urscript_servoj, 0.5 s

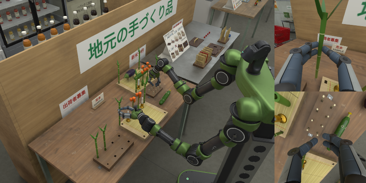R joints 38 28 93 22 -94 137, 539 -554 131, -9 -9 -99, -98 -16 11, 12, tips 0 -15 145, 12 14 146, -12 14 146. L joints -26 18 84 60 -28 34, 735 -106 216, 98 -17 -5, -17 -98 0, 7, tips 0 12 146, 12 -12 147, -12 -13 147. Torso joints 593. Base. Camera 466 1050 1372, 10 -76 -64, -99 -16 3
servoj([0.6717, 0.4811, 1.6252, 0.3889, -1.6355, 2.3968]) # right
rq_move(231) # right
set_thumb([0.000, -0.015, 0.145]) # right
set_index([0.012, 0.014, 0.146]) # right
set_middle([-0.012, 0.014, 0.146]) # right
servoj([-0.4537, 0.3180, 1.4730, 1.0503, -0.4877, 0.5935]) # left
rq_move(240) # left
set_thumb([0.000, 0.012, 0.146]) # left
set_index([0.012, -0.012, 0.147]) # left
set_middle([-0.012, -0.013, 0.147]) # left
set_torso([0.593])
set_base([0.000, 0.000, 0.0000])

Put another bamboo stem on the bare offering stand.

servoj([0.6712, 0.4809, 1.6263, 0.3891, -1.6365, 2.3979]) # right
set_index([0.012, 0.015, 0.147]) # right
set_middle([-0.012, 0.015, 0.147]) # right
servoj([-0.5332, 0.3585, 1.4124, 0.9943, -0.4187, 0.6391]) # left
rq_move(255) # left
set_thumb([0.000, 0.005, 0.143]) # left
set_index([0.012, -0.005, 0.145]) # left
set_middle([-0.012, -0.008, 0.145]) # left
set_base([0.000, 0.000, 0.0004])
